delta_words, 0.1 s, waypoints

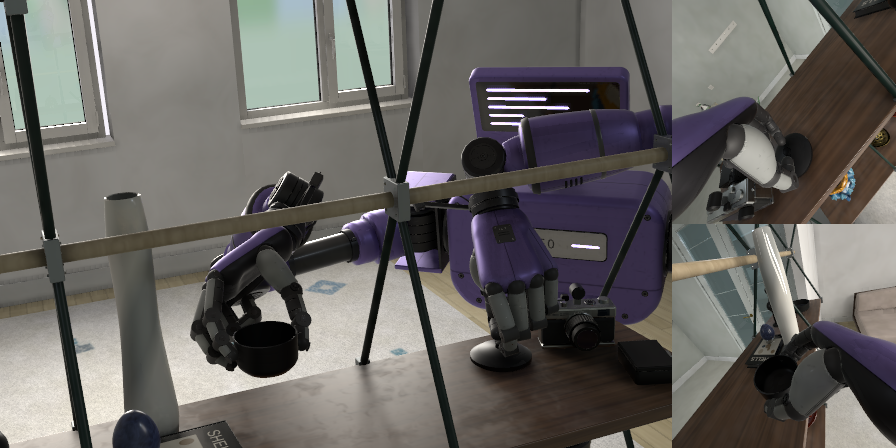R -161 642 1378, 27 64 -72, -94 0 -35, 97, tips 26 18 218, 41 141 220, 11 140 219, -18 76 98, -39 74 89. L 260 715 1476, 8 100 0, -6 1 100, 16, tips 29 -52 196, 30 -113 197, 10 -76 130, -17 -70 115, -38 -68 104. Camera 742, -2 30 95, 100 6 0

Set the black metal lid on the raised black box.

R right 0 ccw 1 close 14t503520499i499490500m500491499r500500500l501499500 L down 3 away 1 tipaway 0 open 1t500500500i499500501m500499500r500500500l500500500
